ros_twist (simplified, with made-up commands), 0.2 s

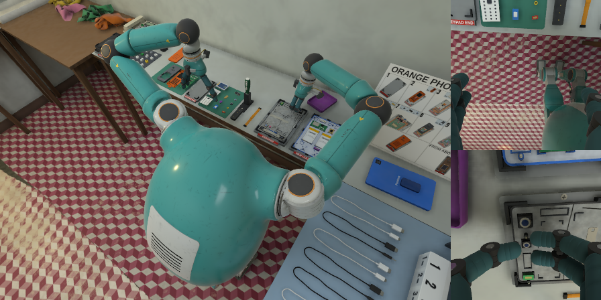R 570 -16 25, 0 8 -100, -100 -1 0, 9, tips 0 -13 130, 12 12 131, -12 12 131. L 277 279 199, 0 0 -100, 0 -100 0, 126, tips 0 75 145, 12 -74 147, -12 -74 147. Base. Camera -213 -258 827, 42 38 -82, 59 -80 -6

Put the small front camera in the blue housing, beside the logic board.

right_twist: {linear: {x: 0.000, y: 0.070, z: -0.025}, angular: {x: 0.03, y: 0.00, z: 0.00}}
right_gripper: {position: 0.009}
right_thumb: {thumb_x: 0.000, thumb_y: 0.000, thumb_z: 0.000}
right_index: {index_x: 0.000, index_y: 0.000, index_z: 0.000}
right_middle: {middle_x: 0.000, middle_y: 0.000, middle_z: 0.000}
left_twist: {linear: {x: 0.000, y: 0.000, z: 0.000}, angular: {x: 0.00, y: 0.00, z: 0.00}}
left_gripper: {position: 0.126}
left_thumb: {thumb_x: 0.000, thumb_y: 0.000, thumb_z: 0.000}
left_index: {index_x: 0.000, index_y: 0.000, index_z: 0.000}
left_middle: {middle_x: 0.000, middle_y: 0.000, middle_z: 0.000}
cmd_vel: {linear: {x: 0.000, y: 0.000}, angular: {z: 0.00}}
